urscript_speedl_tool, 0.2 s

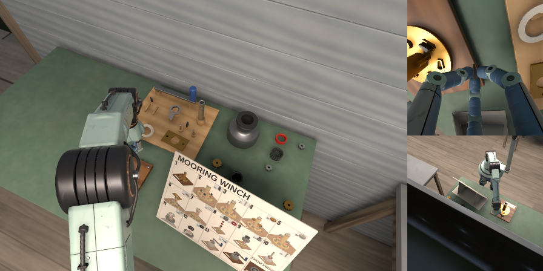R -231 780 411, -9 99 -8, 96 11 26, 5, tips 0 -11 146, 10 5 146, -9 4 146. Base. Camera 867, 3 86 51, 100 -4 0

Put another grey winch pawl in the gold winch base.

speedl(in_tool([-0.155, -0.142, 0.018, 0.07, -0.35, 0.45]), a=5)
rq_move(255)
set_thumb([0.000, 0.000, 0.000])
set_index([0.000, 0.000, 0.000])
set_middle([0.000, 0.000, 0.000])
set_base([0.000, 0.000, 0.00])
